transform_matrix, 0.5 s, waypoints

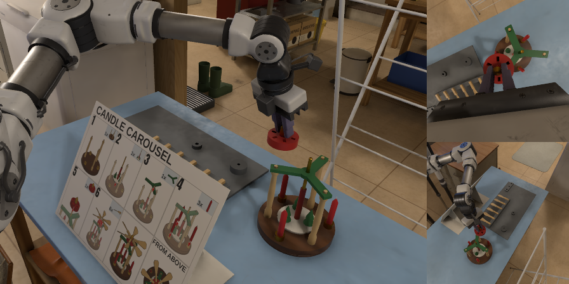R 809 -98 261, 35 -6 -94, -16 -99 0, 16. Base. Camera 199 -473 685, 60 57 -56, 71 -70 5
matrix: 0.923 -0.161 0.350 0.809 -0.151 -0.987 -0.057 -0.098 0.354 0.000 -0.935 0.261; gripper: 0.016
base: 0.000 0.000 0.000

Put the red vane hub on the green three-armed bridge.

matrix: 0.897 -0.281 0.340 0.824 -0.262 -0.960 -0.103 -0.164 0.355 0.003 -0.935 0.255; gripper: 0.000
